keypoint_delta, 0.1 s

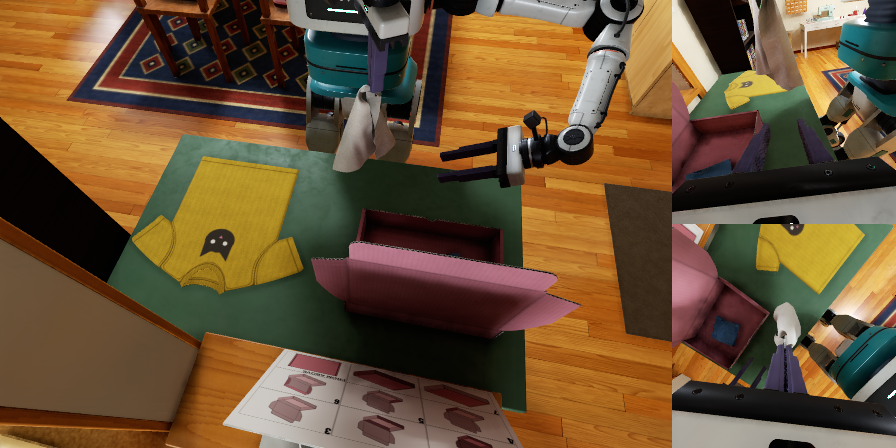R 50 517 592, -1 100 -1, -28 0 96, 2. L 219 736 555, -86 47 19, 21 0 98, 51. Base. Camera 903, -4 87 49, 100 5 0

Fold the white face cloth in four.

R500500500498499505503499497 L500500500
